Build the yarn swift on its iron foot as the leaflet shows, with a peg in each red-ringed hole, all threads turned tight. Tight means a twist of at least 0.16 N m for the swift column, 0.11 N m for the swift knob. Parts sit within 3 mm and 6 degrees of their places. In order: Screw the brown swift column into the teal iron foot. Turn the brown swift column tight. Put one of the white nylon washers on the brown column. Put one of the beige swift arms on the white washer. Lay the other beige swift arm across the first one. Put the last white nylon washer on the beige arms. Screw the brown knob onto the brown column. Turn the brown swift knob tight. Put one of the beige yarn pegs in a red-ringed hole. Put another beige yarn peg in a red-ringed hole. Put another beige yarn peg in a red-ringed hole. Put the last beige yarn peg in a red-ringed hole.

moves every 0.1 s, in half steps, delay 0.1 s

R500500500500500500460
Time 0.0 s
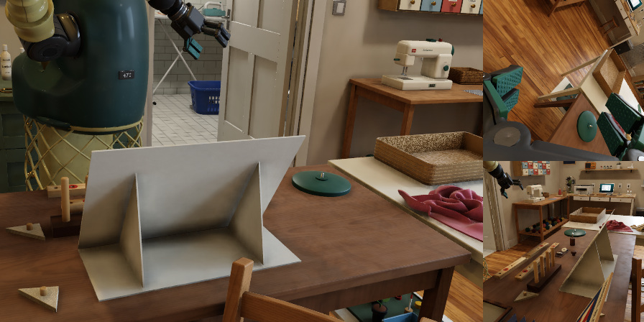C519 R483561676567566535571457445112e364477578

R502502494499502502460
R507508485499504504460
R515516471498508506473
R522526451497512510500
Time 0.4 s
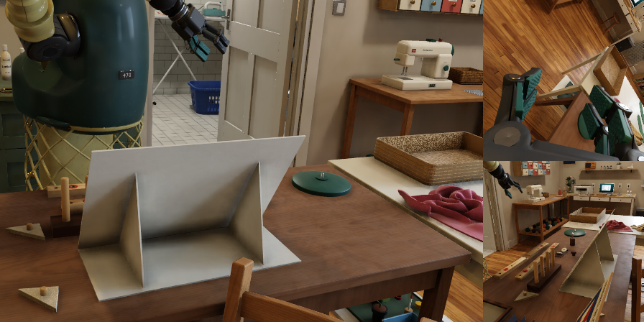C519 R484562673566567533571458443068e365477579

R528534434496518515500
R533540422495520516500
R534544417494522518500
R535544416494522521500
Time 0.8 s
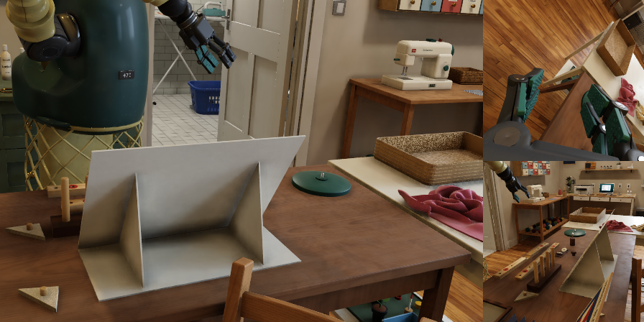C519 R491571656561576521567465434067e368478578

R535542416494522521500
R535544416495522519500
R536544414495522519500
R535542416497520520500
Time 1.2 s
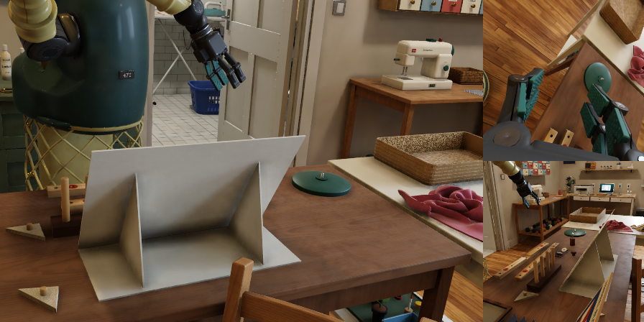C519 R499581637551586510560473425067e375481577

R535542416497520520500
R535542416497520520500
R534544417497520520500
R535544418498518519500
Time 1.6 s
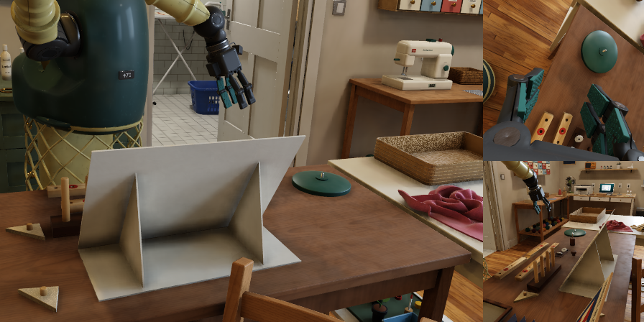C519 R507591618537593502552481417067e384487575

R535542418500518520500
R535544416500518520500
R535544416500518520500
R534542417500518520500
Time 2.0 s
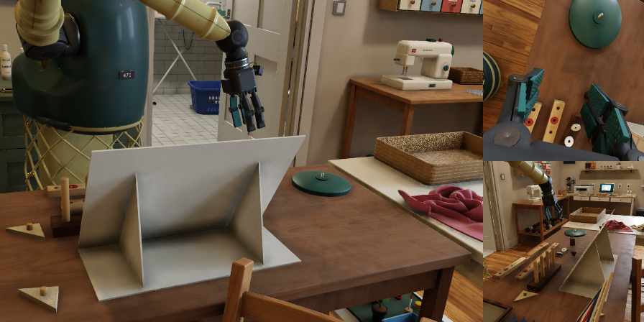C519 R513600602524597499544488411067e392493574

R535542418500518520500
R536542417503516520500
R533540422502514517500
R528536431501512516500
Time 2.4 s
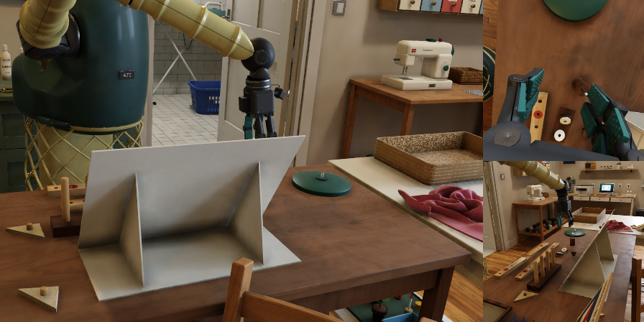C519 R521609583508600500534497406067e404504573

R521526450500510513500
R514516468500506507500
R507508485500504503500
R501502496499502502500
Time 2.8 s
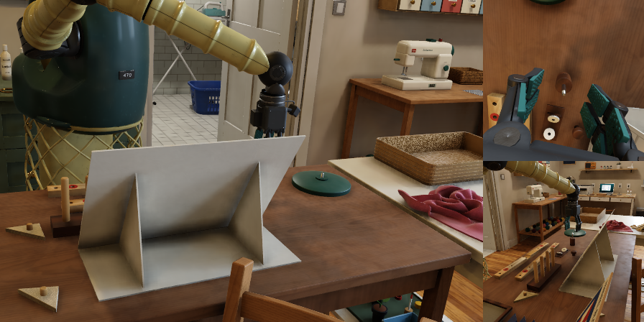C519 R525615573500600501528501404067e413513573

hold
hold
hold
hold
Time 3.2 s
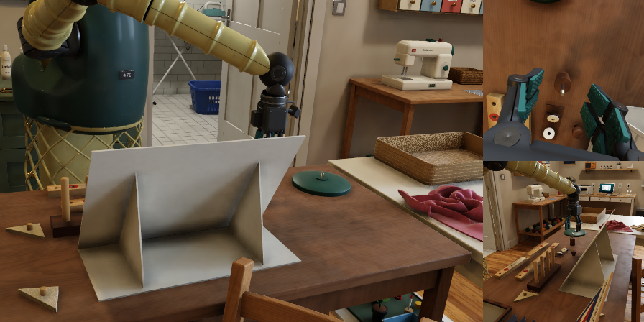C519 R525615573500600500528500404067e413513573

R498504499
R497510498500500500483
R492522497
R491534495
R494544498
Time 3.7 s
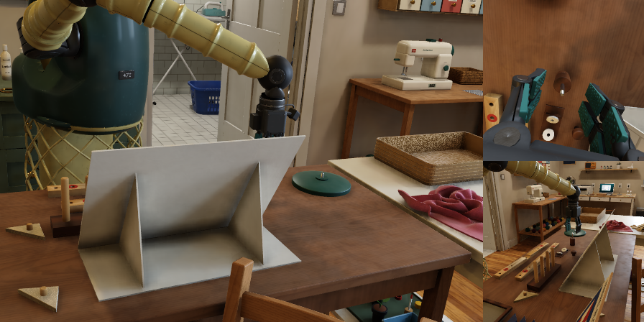C519 R524618572499600500528500404050e413515572

R496550499
R497552500
R500548500
R500540500
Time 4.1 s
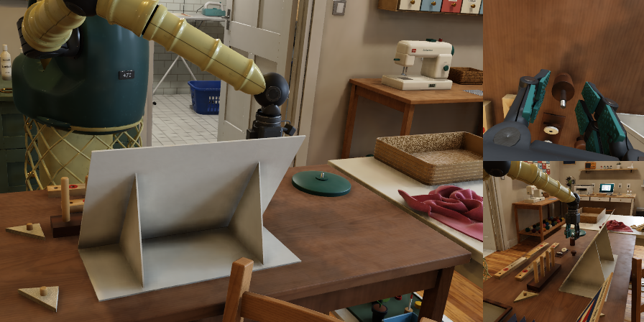C519 R523629572499600500528500404050e415520571

R499530502
R500516500e508502503
R500508500
hold
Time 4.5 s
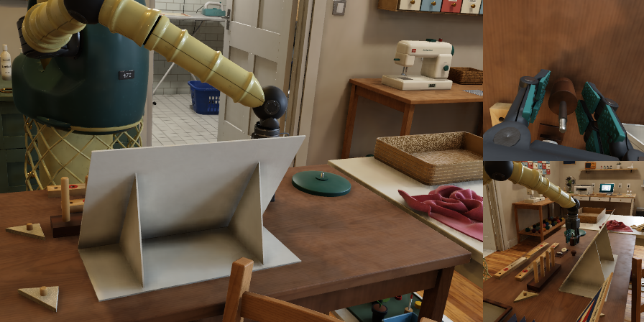C519 R523635572499600500528500404050e416522571

hold
R500500500500500500460
R500500500500500500460
R500500503500500500460
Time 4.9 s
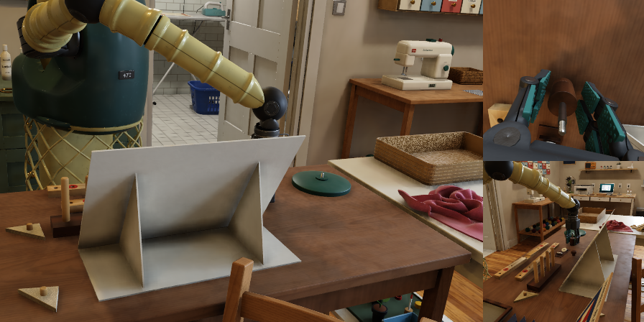C519 R523635572500600500528500404034e416522571

R499500502500500500490
R500500500500500500490
R500500500500500500490
hold
hold
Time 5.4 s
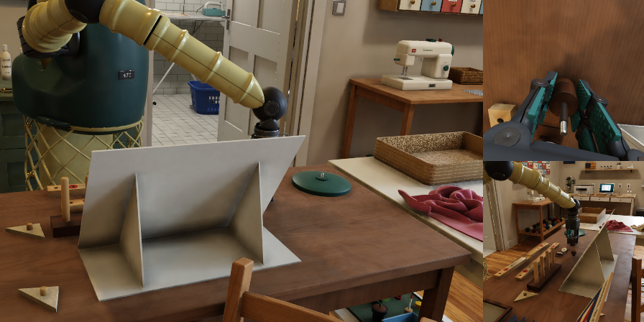C519 R523635572500600500528500404031e416522571

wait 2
R502492501
R502484501
R502470504500502500500
R508460509500504500500
R524458524500510500500
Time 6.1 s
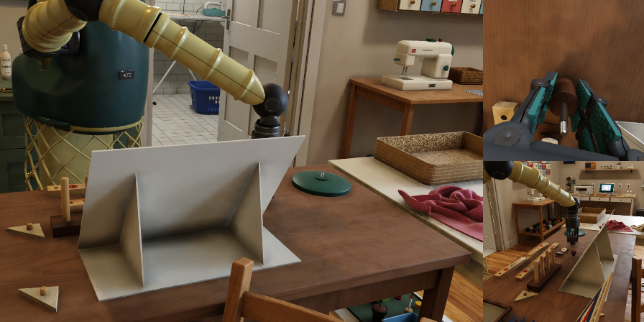C519 R523632572500600500527500404031e416520572

R541466539500518500500
R555478553499526502500
R567488564500532500500
R571492568500534500500
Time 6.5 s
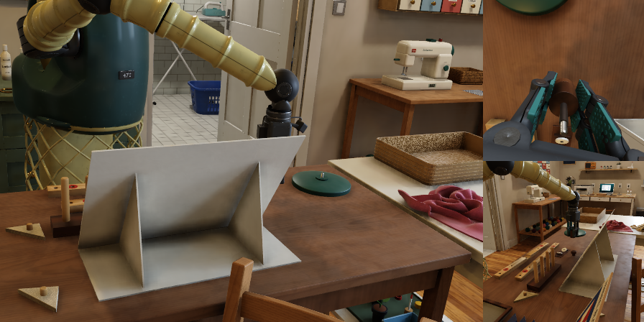C519 R532625580499600500514500401031e422517578

R573494569500534500500
R573494572498534499500e568502563
R572494571498534499500e567504564
R565492563500530500500e559506561
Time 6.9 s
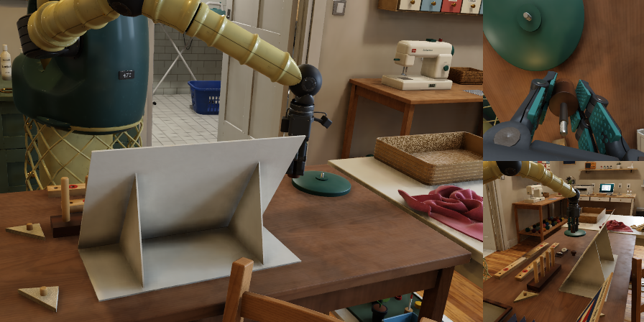C519 R550623598499600500484500401031e441518594

R555494553501526498500e548510549
R539498538500520497500
R523498523500512497500
R510496510
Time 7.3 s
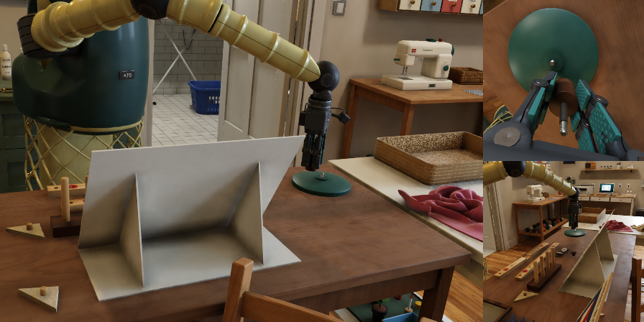C519 R560622608499600500467499406031e449520602

R502498504500500500500
hold
hold
R504500501
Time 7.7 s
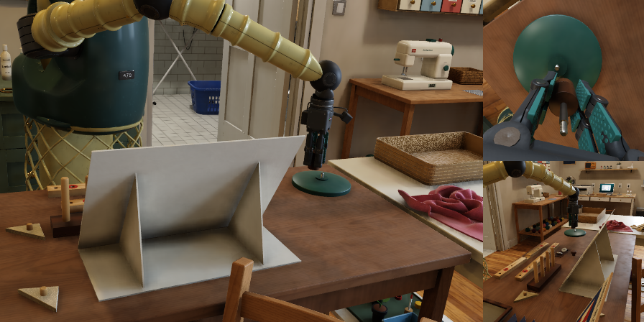C519 R561622609499600500466500406031e449520603

R510500503
R518502506
R524504508
R527506508
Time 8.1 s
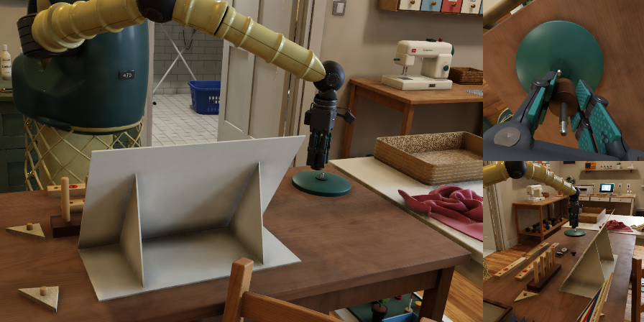C519 R564622610499600500466500406031e451522604

R523510510
R514510505
R506510502
R502512501
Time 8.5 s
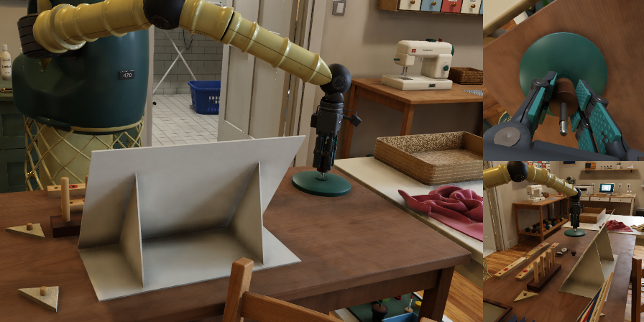C519 R568625611499600500466500406031e455527607

R500512500
hold
R500502500
hold
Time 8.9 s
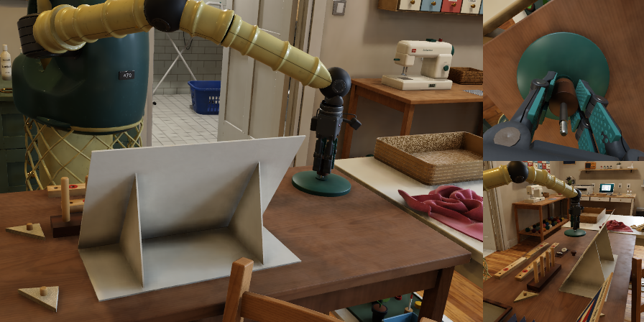C519 R568627611499600500466500406031e456528607

hold
R499500502
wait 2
R500500500
hold
R500502500
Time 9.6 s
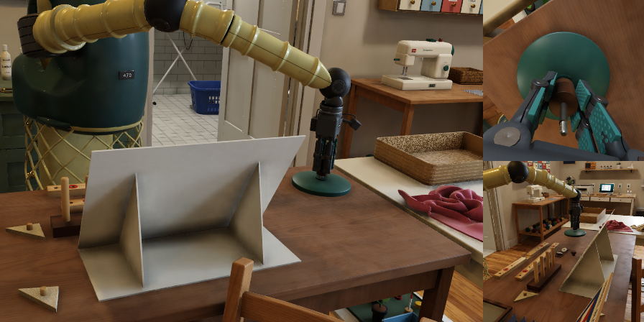C519 R568627611499600500466500406031e455528607

R500504500
R500506500500502500500
R500506500
R500504500
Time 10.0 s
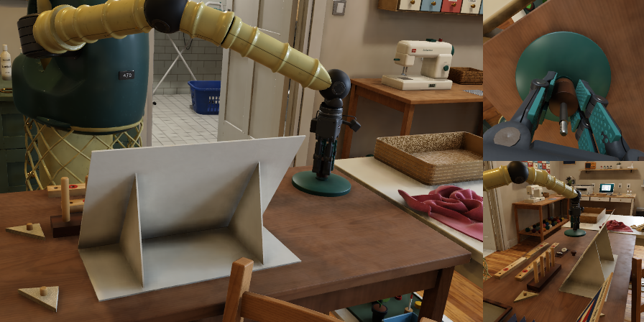C519 R568628611499600500465500406031e456529607

R500502500500504500500
R500502500500520500500
R500502500500544500500
R500502500500570500500
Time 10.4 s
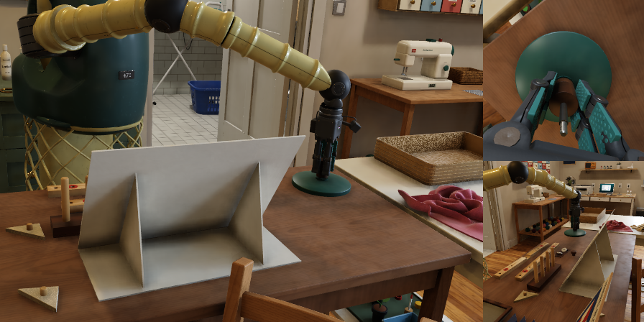C519 R568628611499600500450500414031e456528608

R500502500500590500500e509478525
R500502500500600500500
R500502500500600500500
R500502500500600500500
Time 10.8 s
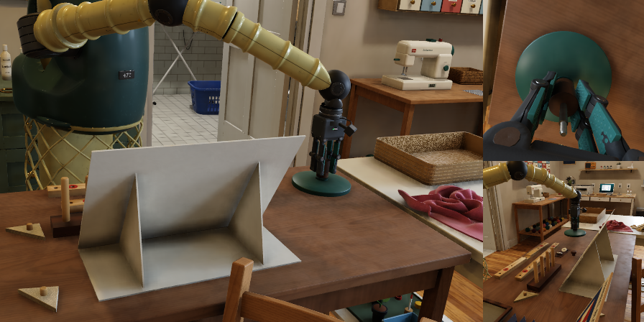C519 R568628611499600500408499460031e457525612

R500502500500600500500
R500502500499600502500e512482534
R500502500499602502500
R500502500499602502500
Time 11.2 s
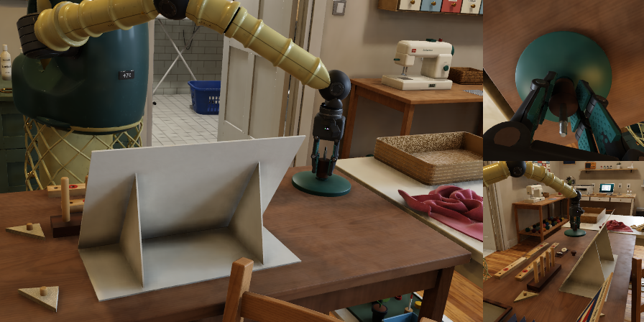C519 R568628611499600500410499544031e460520619

R500502500500600500500
R500502500500600500500e513484538
R500502500499598502500
R500502500499578502500e504498511
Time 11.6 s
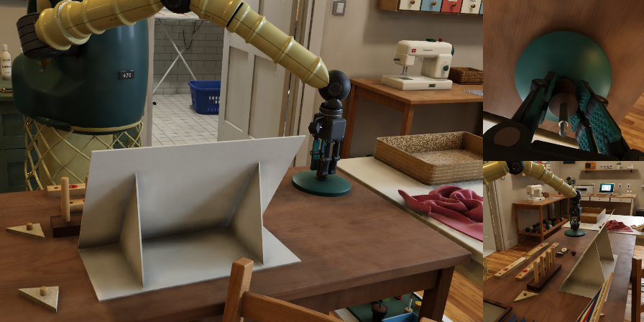C519 R568628611500600501458499591031e461517625

R500502500499554502500e497506490
R498502499500530500500
hold
hold
